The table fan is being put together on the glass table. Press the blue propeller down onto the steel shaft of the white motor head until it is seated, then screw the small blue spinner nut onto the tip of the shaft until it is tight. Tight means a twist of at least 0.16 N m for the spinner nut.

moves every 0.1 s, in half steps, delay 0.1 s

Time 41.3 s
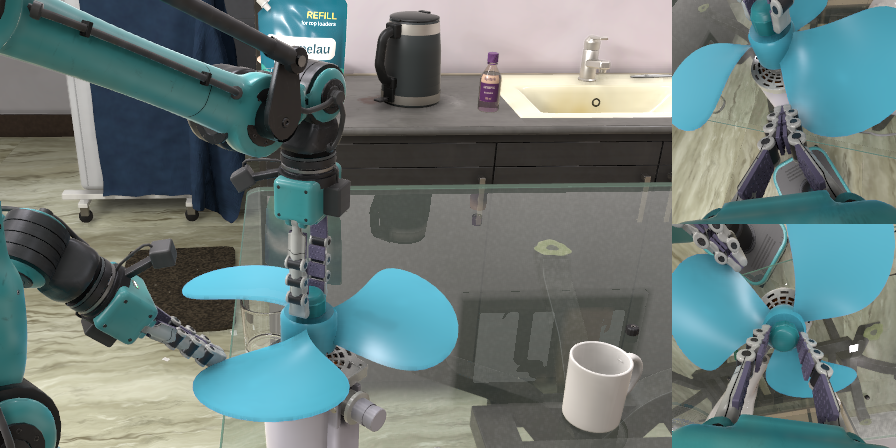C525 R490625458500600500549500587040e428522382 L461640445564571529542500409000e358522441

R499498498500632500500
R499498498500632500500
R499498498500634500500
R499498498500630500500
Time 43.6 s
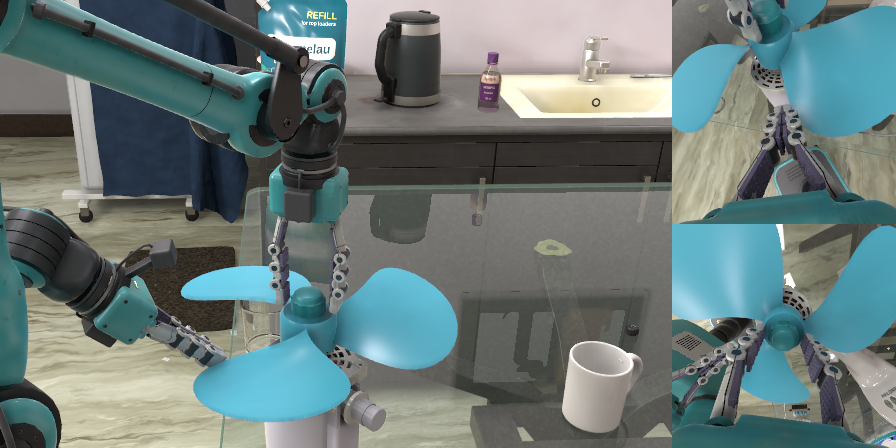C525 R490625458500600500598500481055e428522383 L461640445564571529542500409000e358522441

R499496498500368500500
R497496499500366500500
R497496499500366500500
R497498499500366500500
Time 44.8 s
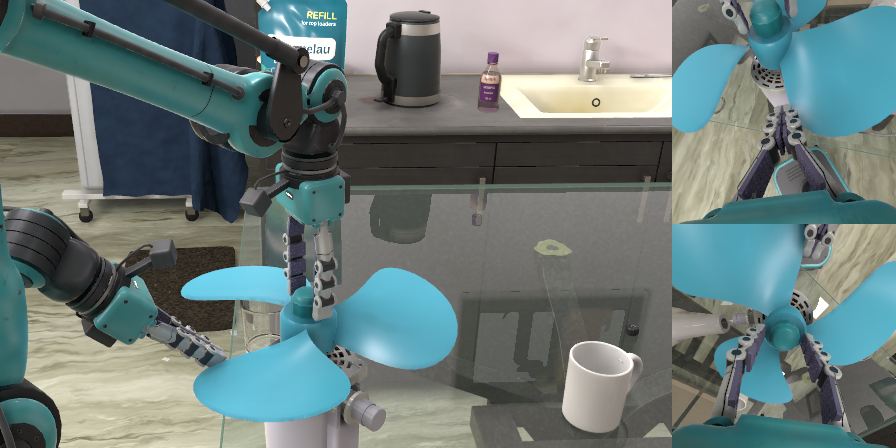C525 R490625458500600500442500581055e428522383 L461640445564571529542500409000e358522441

R499496498502366499500
R499496498502366499500
R498496497500364500500
R496498498500364500500
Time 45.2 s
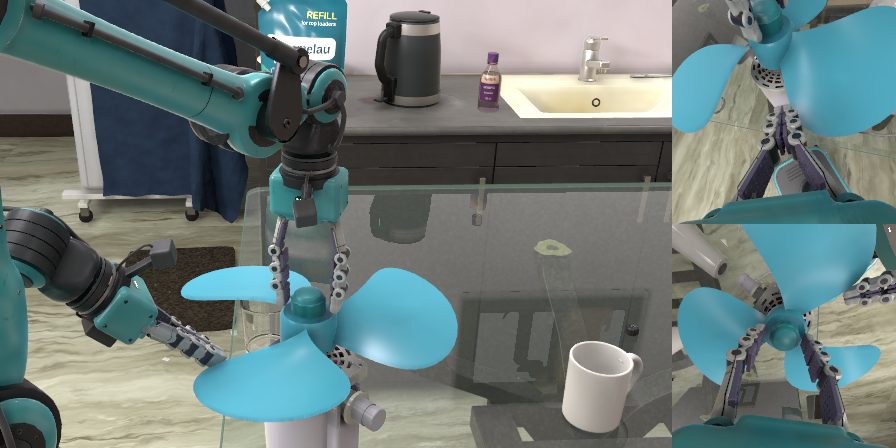C525 R490625458500600500401500514055e428522382 L461640445564571529542500409000e358522441

R497498499500368500500
R497498499500384500500
R497496499500404500500
R497496499500440500500
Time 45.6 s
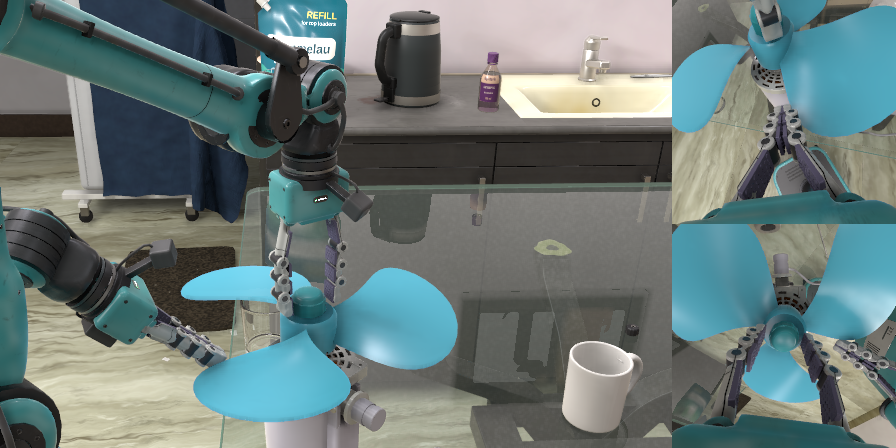C525 R490625458500600500419500441055e428522383 L461640445564571529542500409000e358522441

R499496498500470500500
hold
R499498498502498499460
R497498499502500499460
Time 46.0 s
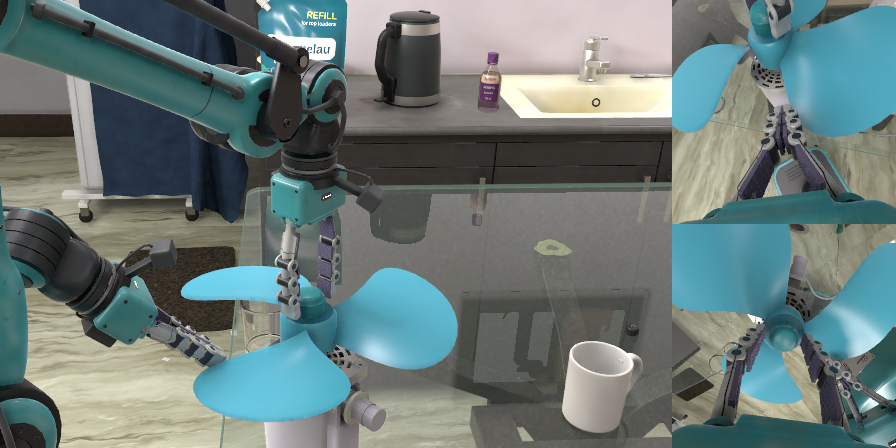C525 R490625458500600500438500421055e428522383 L461640445564571529542500409000e358522441

R497498499500500500460
R497496499500500500460
R497496499500500500460
hold
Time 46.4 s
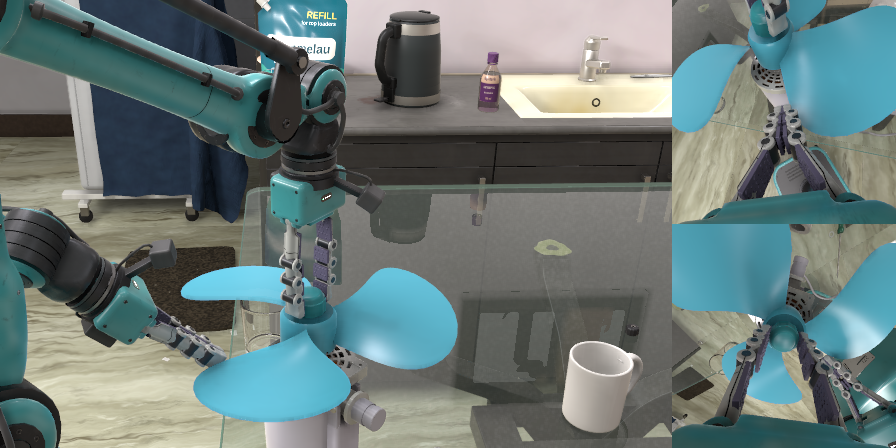C525 R490625458500600500438500421039e428522382 L461640445564571529542500409000e358522441

R497496499500504500500
R497496499500526500500
R497498499500554500500
R497498499500586500500
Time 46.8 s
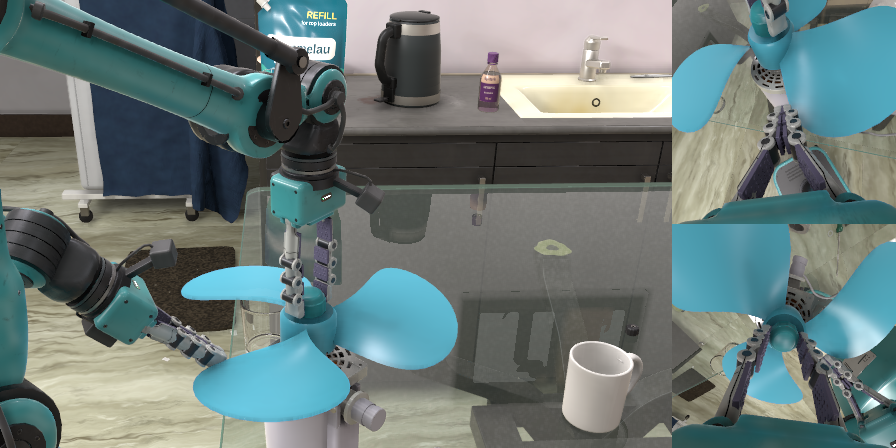C525 R490625458500600500435500424039e428522382 L461640445564571529542500409000e358522441

R497498499500610500500
R497498499500622500500
R500498500500628500500
R500498500500628500500
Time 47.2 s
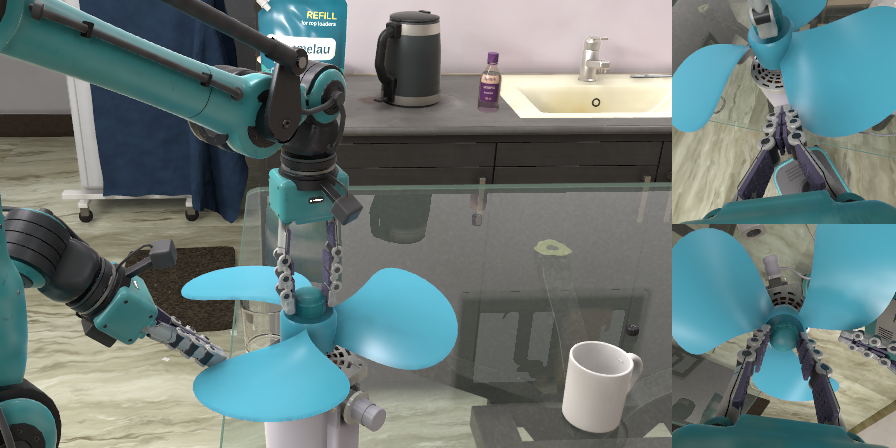C525 R490625458500600500404500472039e428522382 L461640445564571529542500409000e358522441

R500498500500630500500
R500498500500630500500
R500498500500630500500
R500498500500630500500
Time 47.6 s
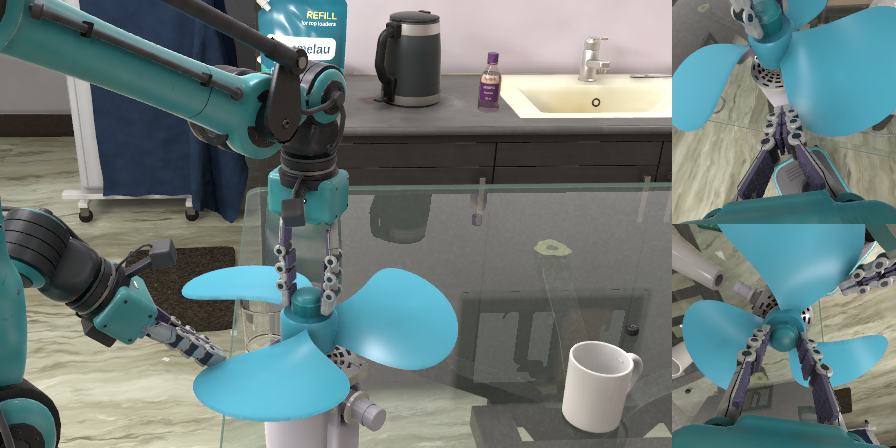C525 R490625458500600500412500547039e428522383 L461640445564571529542500409000e358522441

R499498498500630500500
R499498498500630500500
R499498498500630500500
R499498498500630500500
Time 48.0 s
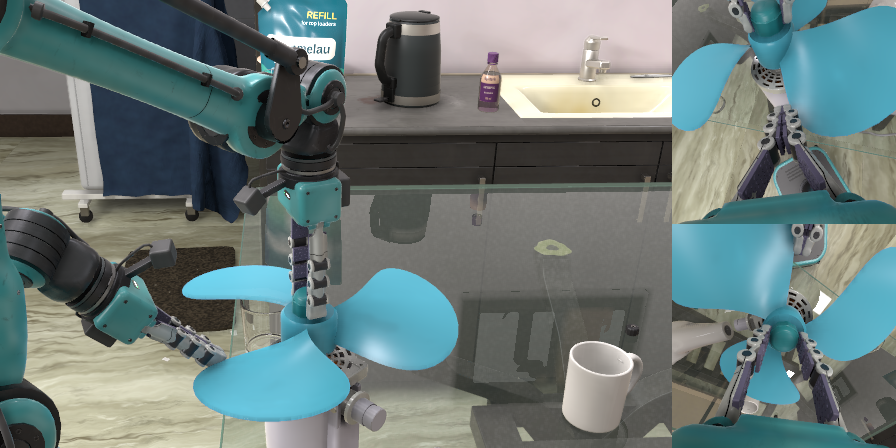C525 R490625458500600500470500595039e428522383 L461640445564571529542500409000e358522441

R499498498500630500500
R499498498500630500500
R499498498500628500500
R499498498500620500500
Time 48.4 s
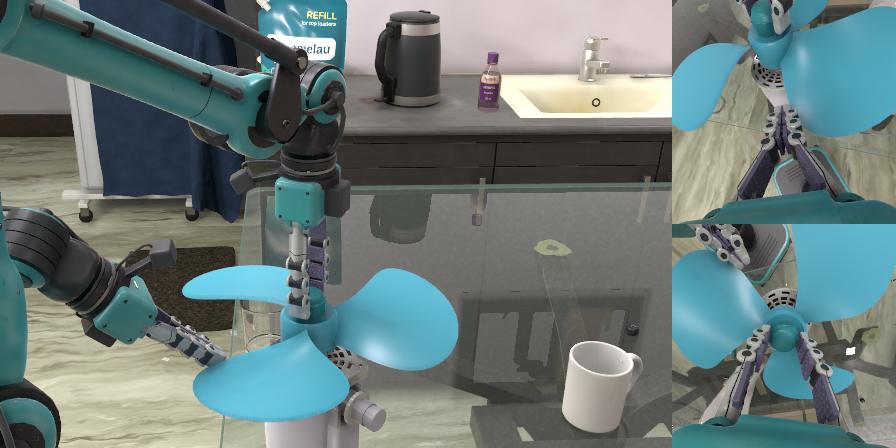C525 R490625458500600500545500589039e428522383 L461640445564571529542500409000e358522441

R499498498500610500500
R499498498500596500500
R499496498499584498500
R499496498499574498500
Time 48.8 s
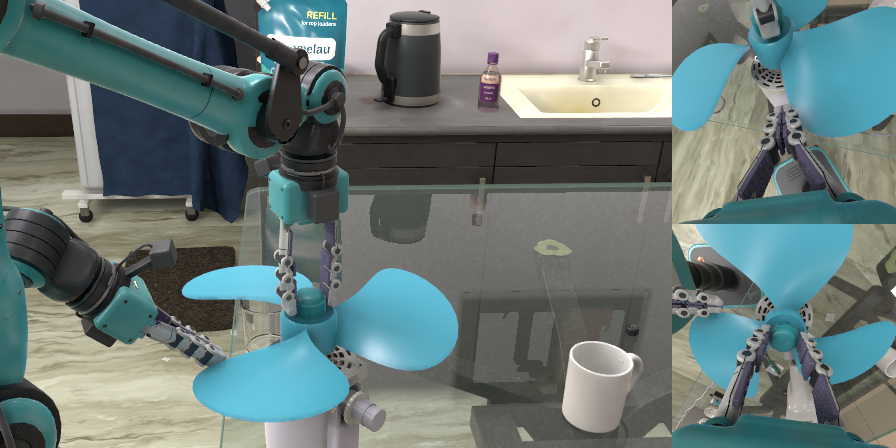C525 R490625458500600500591500541039e428522383 L461640445564571529542500409000e358522441

R499496498500568500500
R499496498500558500500
R499496498500546500500
R499496498499528498500
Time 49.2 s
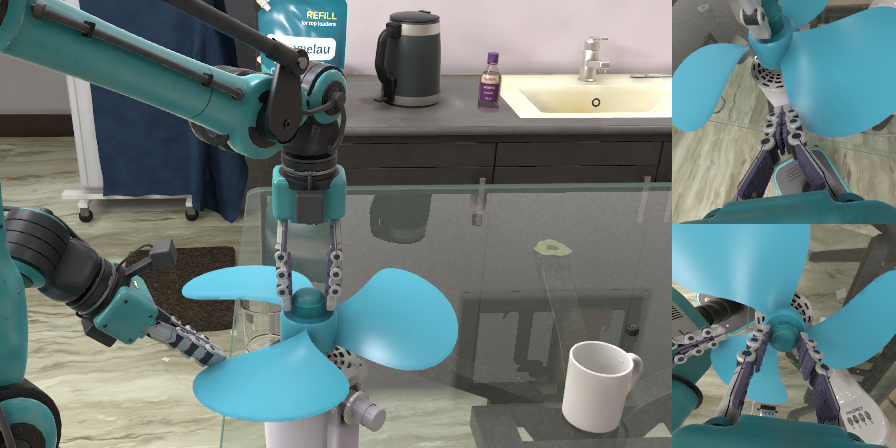C525 R490625458500600500600500501039e428522383 L461640445564571529542500409000e358522441

hold
hold
hold
hold
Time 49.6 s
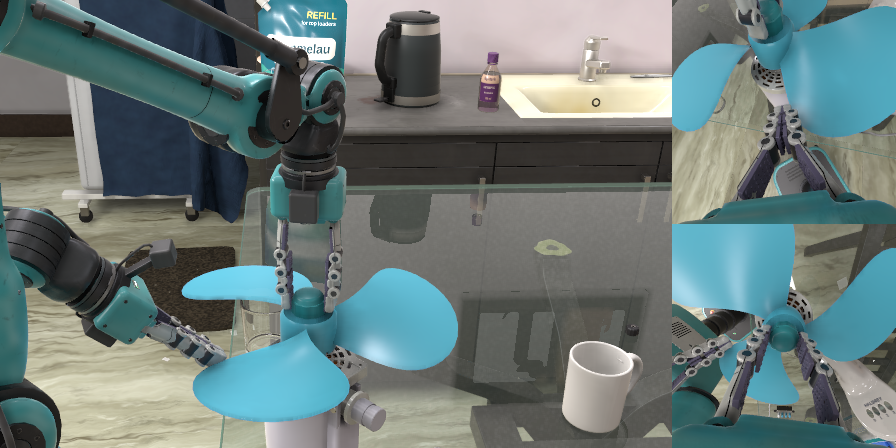C525 R490625458500600500599500489039e428522383 L461640445564571529542500409000e358522441

R499496498500514500500
R499496498500526500500
R499496498500524500500
hold
hold
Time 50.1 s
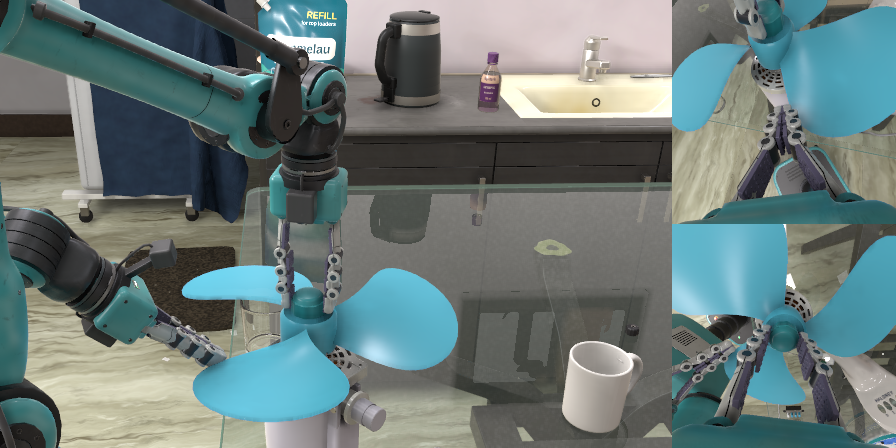C525 R490625458500600500598500478039e428522383 L461640445564571529542500409000e358522441

hold
hold
R498496497500514500500
R498496497500528500500
R499496498500536500500
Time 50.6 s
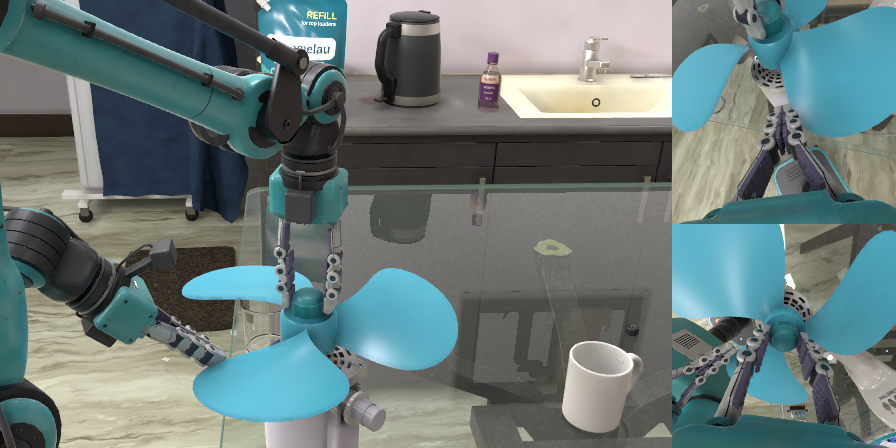C525 R490625458500600500597500475039e428522383 L461640445564571529542500409000e358522441

R499496498500538500500
R499496498499526498500
R499496498499514498500
hold
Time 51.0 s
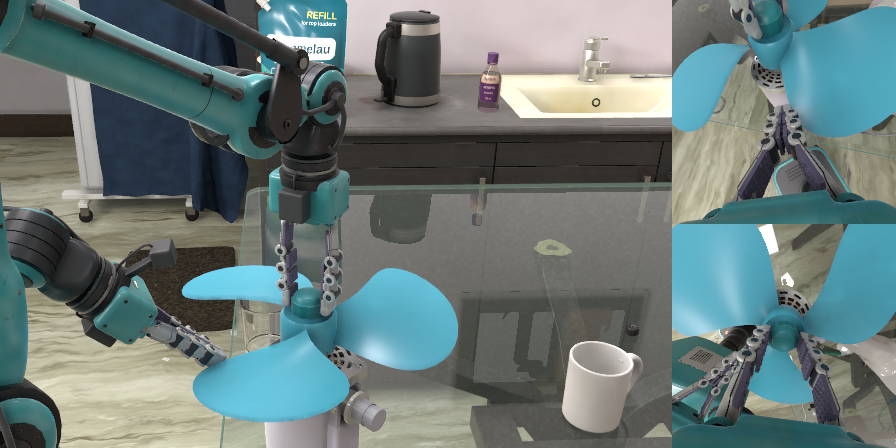C525 R490625458500600500590500456039e428522383 L461640445564571529542500409000e358522441

hold
hold
R498496497500500500516
hold
hold
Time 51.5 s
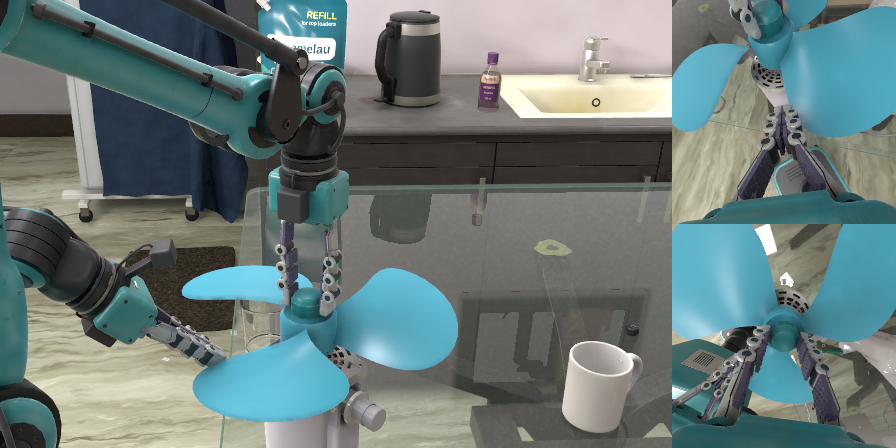C525 R490625458500600500589500454040e428522383 L461640445564571529542500409000e358522441

hold
R497498499500486500500
R498498501500460500500
R497498499500428500500
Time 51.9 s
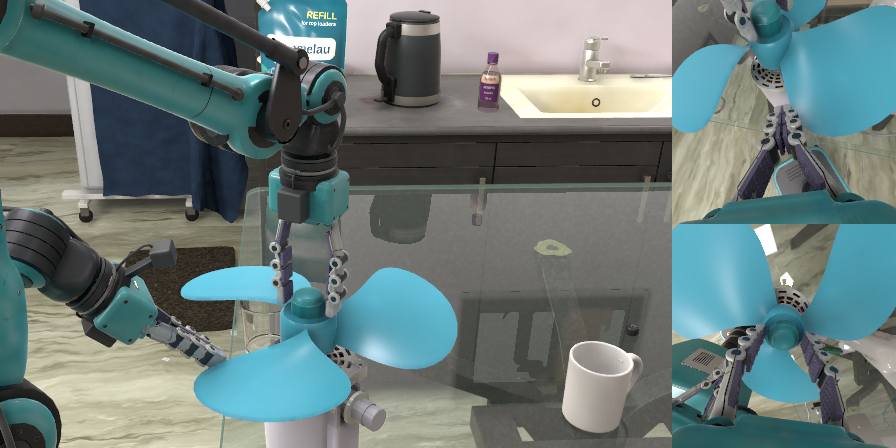C525 R490625458500600500590500455055e428522383 L461640445564571529542500409000e358522441

R497496499500398500500
R499496498500378500500
R499496498500368500500
R499498498502366499500
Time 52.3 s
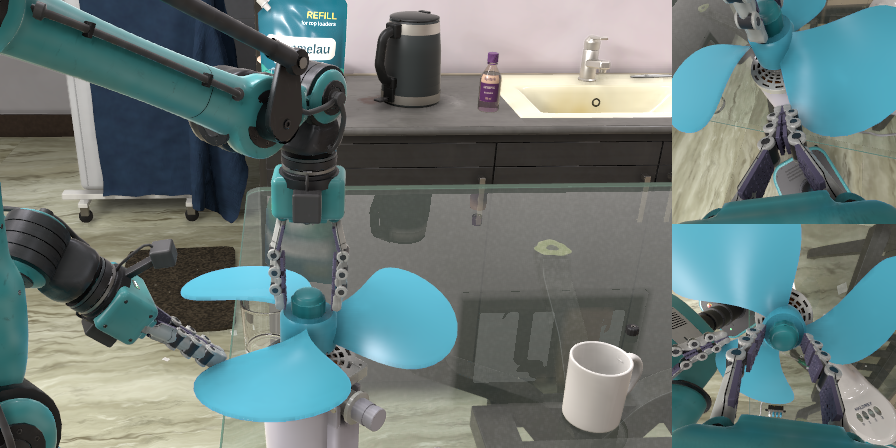C525 R490625458500600500600500507055e428522383 L461640445564571529542500409000e358522441

R497498499502366499500
R497498499500366500500
R497496499500366500500
R497496499500374500500
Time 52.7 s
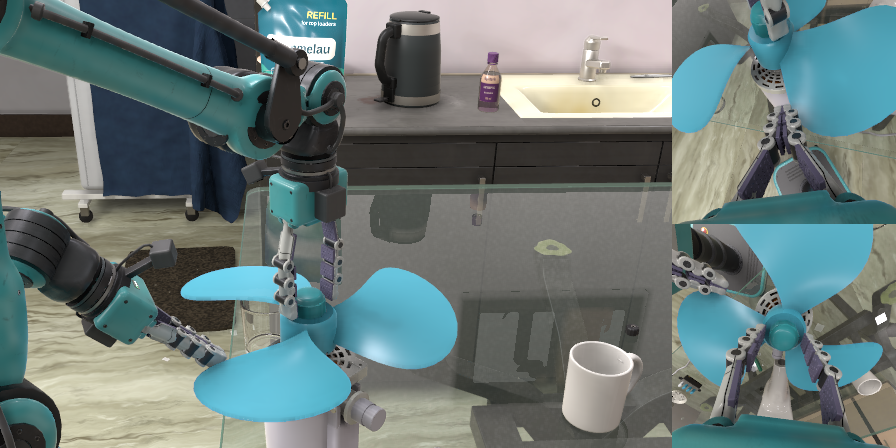C525 R490625458500600500564500576055e428522382 L461640445564571529542500409000e358522441

R499496498500392500500
R499498498500422500500
R499498498500456500500
hold
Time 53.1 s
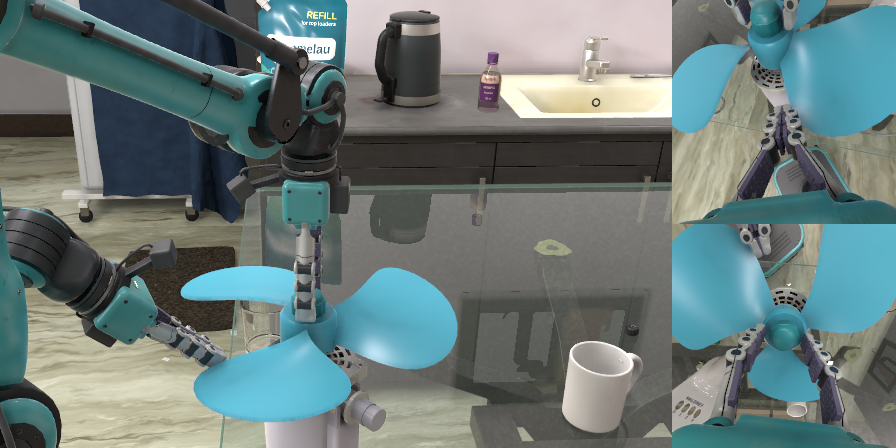C525 R490625458500600500500500600055e428522383 L461640445564571529542500409000e358522441

R497496499
R497496499500500500460
R497496499500500500460
R497498499500500500460
hold
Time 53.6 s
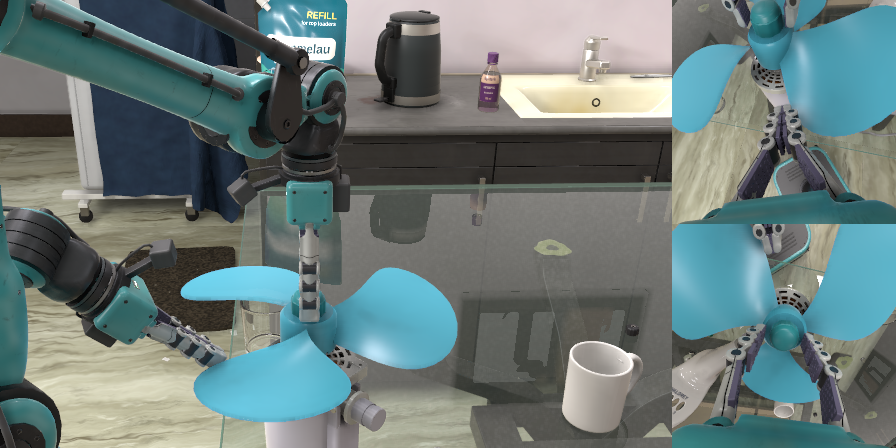C525 R490625458500600500496500600055e428522383 L461640445564571529542500409000e358522441

hold
R499496498500500500460
R499496498500500500490
R499496498500500500490
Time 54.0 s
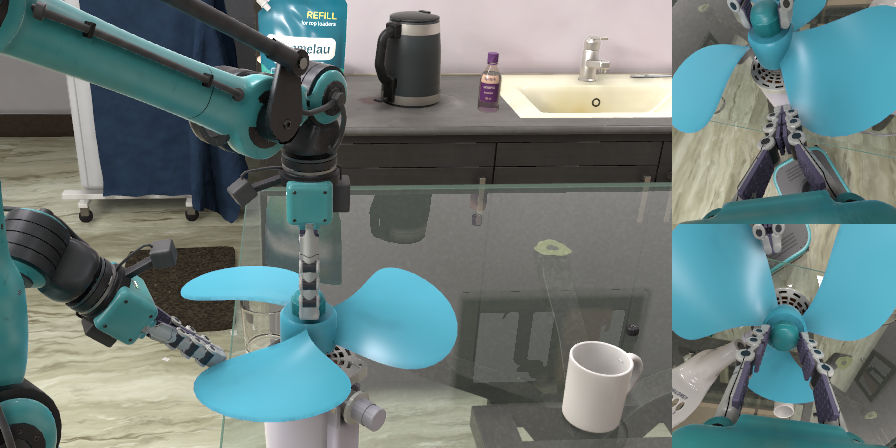C525 R490625458500600500496500600041e428522383 L461640445564571529542500409000e358522441

R499496498499516498490
R499496498499540498500
R499496498500550500500
R499496498500536500500
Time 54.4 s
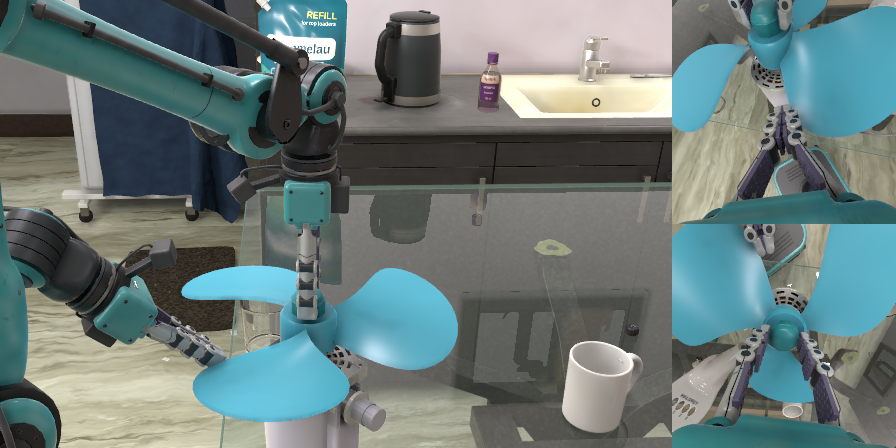C525 R490625458500600500509500600041e428522383 L461640445564571529542500409000e358522441

hold
hold
hold
hold
R499496498499514498500
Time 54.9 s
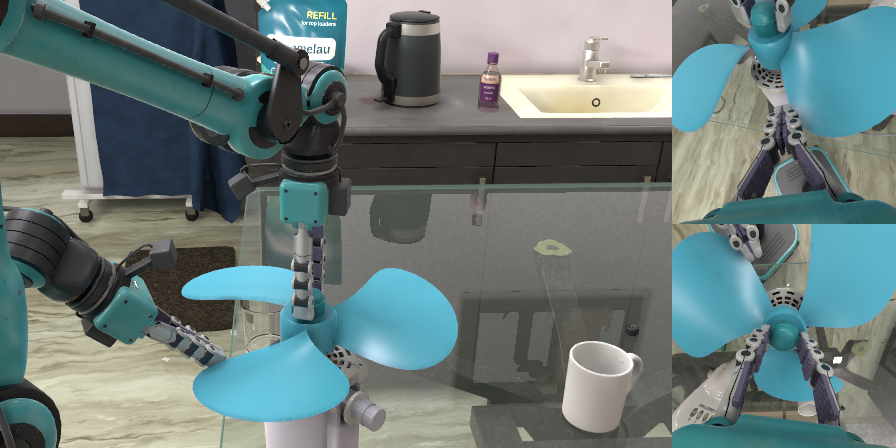C525 R490625458500600500520500598041e428522383 L461640445564571529542500409000e358522441

R499496498499528498500
R499496498500538500500
R499496498500538500500
R499496498500526500500
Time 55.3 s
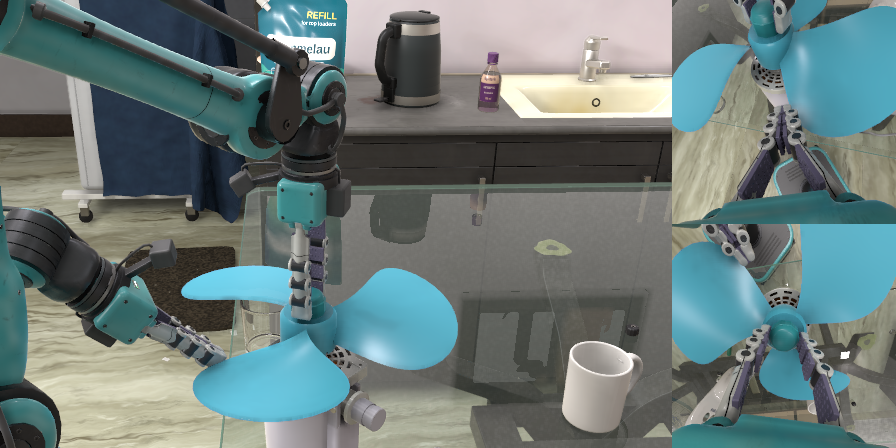C525 R490625458500600500532500595041e428522383 L461640445564571529542500409000e358522441

hold
hold
hold
hold
